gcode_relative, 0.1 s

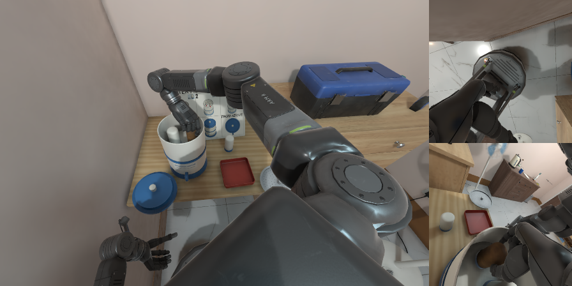R 486 -280 248, 0 0 -100, -98 -20 0, 29, tips 13 16 124, 15 75 125, 6 45 63, -10 43 56, -22 42 51. L 241 19 -19, -26 -83 -50, 12 -54 83, 96, tips 15 12 123, 21 -106 124, 4 -106 125, -13 -107 122, -28 -104 102. Base. Head -39 50. Camera 52 -49 734, 50 -41 -76, -63 -77 0

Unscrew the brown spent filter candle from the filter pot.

T1 G91 G1 X-0.6 Y0.1 Z0.2 A-0.1 B-0.3 C-10.3 S30.1
T1 M100 (thumb) 0.2 -1.9 0.1
T1 M100 (index) 0.7 2.4 0.2
